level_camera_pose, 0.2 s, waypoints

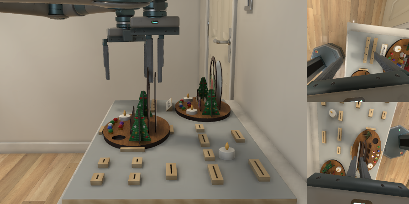R 3 171 954, 0 100 0, -100 0 2, 12. L -96 208 1227, 0 100 0, 97 0 24, 128. Camera 343, 0 24 97, 100 2 0
R501543489500600500400500502012 L476552557500600500597500524128

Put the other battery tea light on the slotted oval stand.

R501542488500600500400500502017
